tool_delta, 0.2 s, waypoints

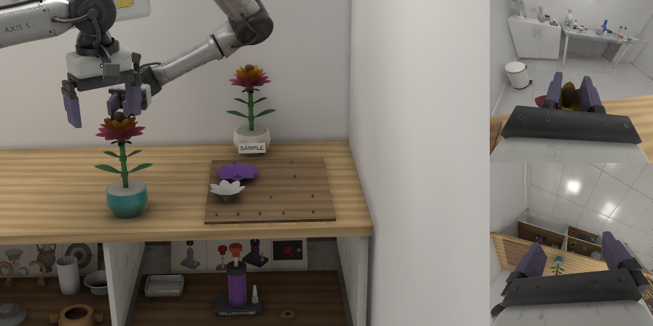R -248 434 1264, 0 100 0, -86 0 -52, 94. L -334 640 1894, -26 5 -96, -96 0 26, 31. Base. Camera 927, -1 39 92, 100 3 0

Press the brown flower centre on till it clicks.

R500500500 L502500500500490500500 B500500500
